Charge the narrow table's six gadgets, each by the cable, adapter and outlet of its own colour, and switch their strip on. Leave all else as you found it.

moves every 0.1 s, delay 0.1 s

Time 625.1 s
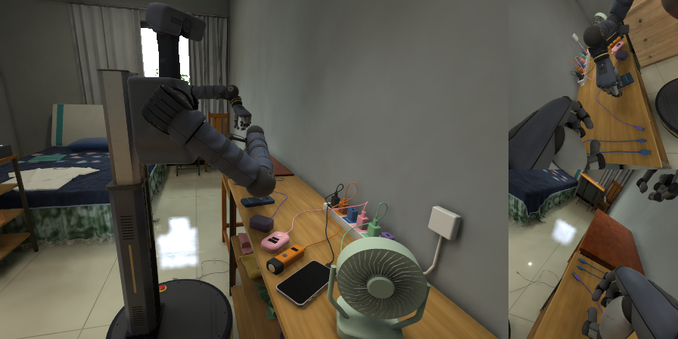C516 R492583536491600504492495600004t517533605i518560607m506544574r490540566l479539559e507562433 L484542584500600500440501580010t517470606i517435608m506456574r490460566l479461560e394498611

R493514541499498501500e507478534
R494513541e510470534
R494515539500499501500i500501500r500500499e508470534
R495518533500499501500e501479530 L500500500
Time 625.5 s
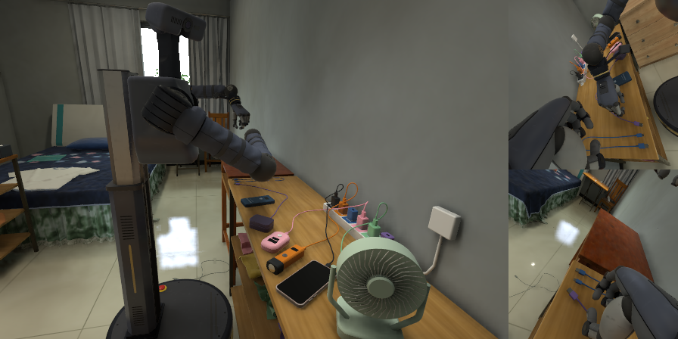C516 R489590556490599502489497599006t518532606i518562608m507544574r490540567l479539559e509551453 L482542586500600500441500581010t517470606i517435608m506456574r490460566l479461560e392498610

R496522525500499501500e493493523
R498524513
R499522504
R500514499
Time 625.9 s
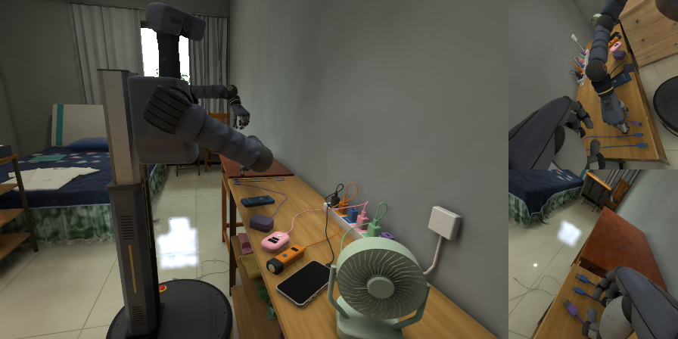C516 R487600563489599501488498599006t518532606i518562608m507544574r490540566l479539559e505551459 L482542587500600500441500581010t517470606i517435608m506456574r490460566l479461560e392498610

hold
hold
R500500500
hold
